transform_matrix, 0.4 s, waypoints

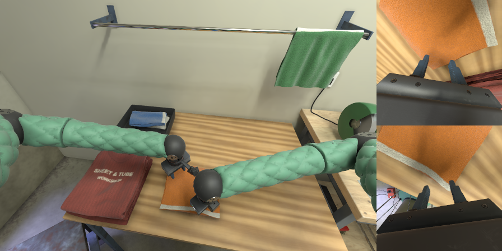R 438 -65 872, 17 -4 -99, 60 -79 13, 49. L 582 47 871, 17 -3 -98, -59 79 -13, 49. Base. Head 0 41. Camera 148 0 1531, 75 0 -66, 0 -100 0
right matrix: 0.782 0.600 0.167 0.438 0.613 -0.789 -0.036 -0.065 0.110 0.130 -0.985 0.872; gripper: 0.049
left matrix: -0.786 -0.595 0.171 0.582 -0.608 0.794 -0.033 0.047 -0.116 -0.129 -0.985 0.871; gripper: 0.049
base: 0.000 0.000 0.000
head: 0.002 0.716

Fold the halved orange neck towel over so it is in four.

right matrix: 0.983 0.179 0.047 0.455 0.180 -0.984 -0.015 -0.023 0.044 0.023 -0.999 0.867; gripper: 0.054
left matrix: -0.984 -0.170 0.052 0.623 -0.171 0.985 -0.017 0.009 -0.048 -0.026 -0.999 0.867; gripper: 0.054
head: 0.005 0.717
